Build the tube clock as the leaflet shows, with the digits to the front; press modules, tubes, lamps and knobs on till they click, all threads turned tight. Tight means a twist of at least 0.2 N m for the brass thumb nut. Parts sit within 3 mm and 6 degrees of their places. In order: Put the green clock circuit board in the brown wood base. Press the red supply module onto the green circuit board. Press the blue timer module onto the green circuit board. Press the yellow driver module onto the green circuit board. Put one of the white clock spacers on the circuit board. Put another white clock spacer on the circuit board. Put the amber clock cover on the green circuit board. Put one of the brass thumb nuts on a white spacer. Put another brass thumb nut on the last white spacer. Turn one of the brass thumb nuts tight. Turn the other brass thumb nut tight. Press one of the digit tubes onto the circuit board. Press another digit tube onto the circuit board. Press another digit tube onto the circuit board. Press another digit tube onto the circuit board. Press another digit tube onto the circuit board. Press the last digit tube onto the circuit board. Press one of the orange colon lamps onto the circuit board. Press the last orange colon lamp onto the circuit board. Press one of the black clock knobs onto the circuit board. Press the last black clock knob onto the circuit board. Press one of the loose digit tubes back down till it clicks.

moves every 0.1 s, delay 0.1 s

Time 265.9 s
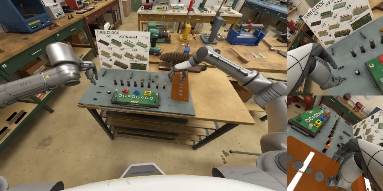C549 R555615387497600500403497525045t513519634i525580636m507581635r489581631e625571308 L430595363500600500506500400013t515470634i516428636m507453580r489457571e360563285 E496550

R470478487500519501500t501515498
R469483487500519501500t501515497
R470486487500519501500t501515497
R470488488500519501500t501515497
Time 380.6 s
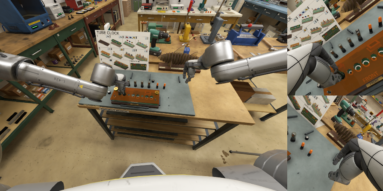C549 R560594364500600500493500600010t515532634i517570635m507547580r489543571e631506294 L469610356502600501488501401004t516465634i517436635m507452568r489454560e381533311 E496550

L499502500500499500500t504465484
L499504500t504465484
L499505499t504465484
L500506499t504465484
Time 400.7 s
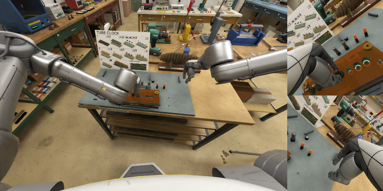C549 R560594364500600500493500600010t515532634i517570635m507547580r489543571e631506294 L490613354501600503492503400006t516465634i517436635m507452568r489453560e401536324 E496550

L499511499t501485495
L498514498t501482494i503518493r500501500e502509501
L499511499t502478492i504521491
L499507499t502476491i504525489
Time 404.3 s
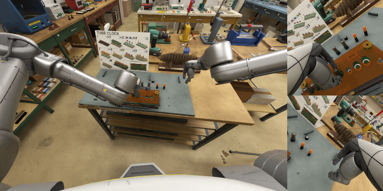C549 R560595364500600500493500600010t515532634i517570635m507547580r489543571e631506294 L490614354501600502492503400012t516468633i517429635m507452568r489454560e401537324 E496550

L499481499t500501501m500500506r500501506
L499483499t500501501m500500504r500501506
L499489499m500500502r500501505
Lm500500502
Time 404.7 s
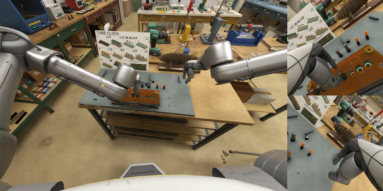C549 R560595364500600500493500600010t515532634i517570635m507547580r489543571e631506294 L490607354501600503492503400013t515470634i517429635m507452574r489456568e401533323 E496550

Li499500500m500500502r500501502
Lm500500502
Li500501500m500500505
Lt500496500i500505500
hold
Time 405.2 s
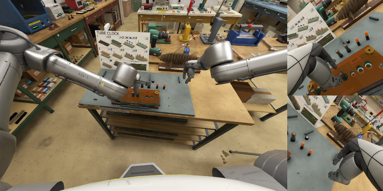C549 R560595364500600500493500600010t515532634i517570635m507547580r489543571e631506294 L490607354501600503492503400013t515470634i516429635m507453577r489457571e401532323 E496550

Li500505500
Lt501497500i501505500
Li501505500
Lt501497500i501505500
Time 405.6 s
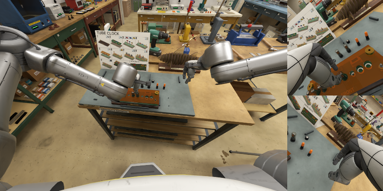C549 R560595364500600500493500600010t515532634i517570635m507547580r489543571e631506294 L490607354501600503492503400006t516466634i517435636m507453580r489457571e401532323 E496550

Lt500497500i500505500
Lt500497500i500505500
Lt500497501i500505500
Lt501497501
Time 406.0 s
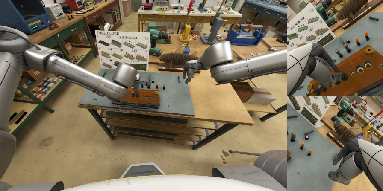C549 R560595364500600500493500600010t515532634i517570635m507547580r489543571e631506294 L490607354501600503492503400000t516462634i517441636m507453580r489457571e401532323 E496550

Lt501496500
Lt501494500
L500501499499500500500t501495498i501505498
L500503499498499501500t502485494i503516494m500500498r500500498
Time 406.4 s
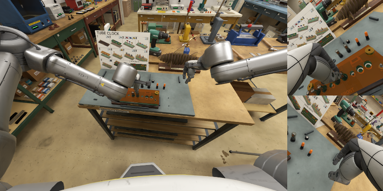C549 R560595364500600500493500600010t515532634i517570635m507547580r489543571e631506294 L490607354501600503492503400000t517458635i518444636m507453580r489457571e401532323 E496550

L500505499t502482493i504519492m500500496r500500497
L500507499499500500500t503472488i505528486r500500497e502502501
L499510499t504467484i507534481m500500497r500500497
L498514498t503472487i506528485m500500497r500500497
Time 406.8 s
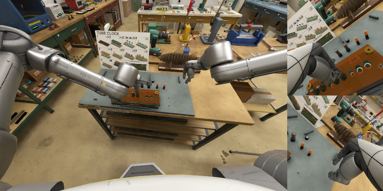C549 R560594364500600500493500600010t515532634i517570635m507547580r489543571e631506294 L490608354501600501492501400000t517456634i518446635m507452577r489457568e402532324 E496550

L499517498t502478491i504523489m500500497r500500497
L499520498t501483493i503517492m500500497r500499497
Lt501488496i502512495
L499519498t501493498i501507497m499500500r500499500
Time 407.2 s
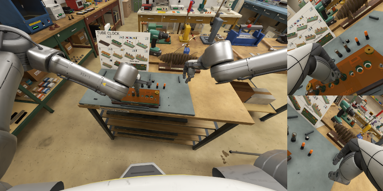C549 R560594365500600500493500600010t515532634i517570635m507547580r489543571e631506295 L490608355501600502492502400000t517457634i519446635m507452573r489456565e402532325 E496550

L499513498t501492498i501509497m500500502r500500502
L498505498t501490497i502510496
L499498498t501489497i502512496
L499492498t501488496i502513495
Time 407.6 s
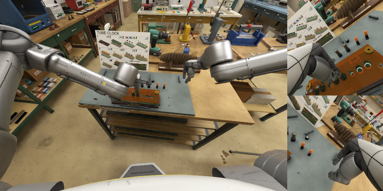C549 R560594365500600500493500600010t515532634i517570635m507547580r489543571e631506295 L490607355501600501492501400000t517457634i518446635m507452574r489456565e402532324 E496550

L499492497t501489496i501511496
Lt501488496i502512496
Lt501487495i502513495
L499499499t501485495i502513495
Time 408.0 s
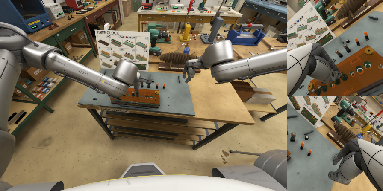C549 R560594364500600500493500600010t515532634i517570635m507547580r489543571e631506294 L490605354501600500492500400000t517457634i518446635m507452574r489456566e401530323 E496550

Lt502484494i503515494m500500499
Lt502483494r500500499
Lt501484495
Lt501491497i496508497m500500497r500499497
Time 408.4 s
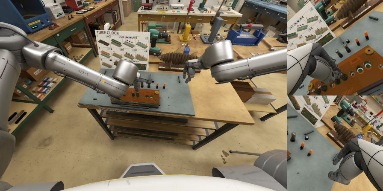C549 R560594364500600500493500600010t515532634i517570635m507547580r489543571e631506294 L490605354501600500492500400000t517456634i523447635m507452574r489456566e401530323 E496550

L500498502t501495498i496505498
L502495510t500502499i497499500m500500501r500500501e504494501
L504492521500501500500t498511500i499486501m500500506r500501506
L506493533500502500500t498515500i498479501m500501508r500502507
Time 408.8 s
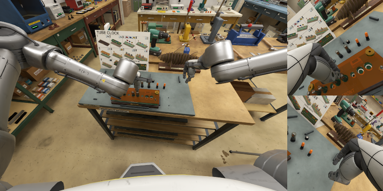C549 R560594364500600500493500600010t515532634i517570635m507547580r489543571e631506294 L491605356501600500492500400000t517458634i520446635m507452571r489455563e402529323 E496550

L508496541500503500500t498512500i497483500m500500506r500501506
L509501545e516503507
L509505544501502500500
L507511540501502500500i499500499
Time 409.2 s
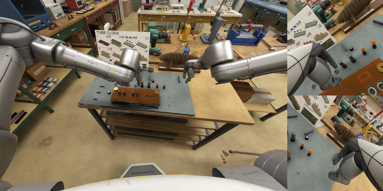C549 R560594364500600500493500600010t515532634i517570635m507547580r489543571e631506294 L494603371500600499489499401016t515472634i517426636m507453580r489457571e407528325 E496550

L505517531501502500500
L502519518t500499500
L500515506
L499508500
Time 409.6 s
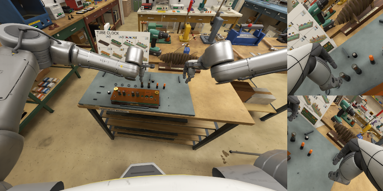C549 R560594364500600500493500600010t515532634i517570635m507547580r489543571e631506294 L497609385499600499486499401017t515472634i516427635m507453580r489457572e412533327 E496550

L499502499
hold
hold
L499503499500498500500
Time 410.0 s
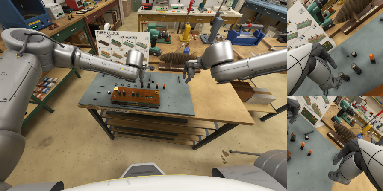C549 R560594364500600500493500600010t515532634i517570635m507547580r489543571e631506294 L497612385500600500486500401016t515472634i516427635m507453580r489457572e413535328 E496550

L499506499500496499500
L499509498e505507502
L499511498e503506501
L499512498
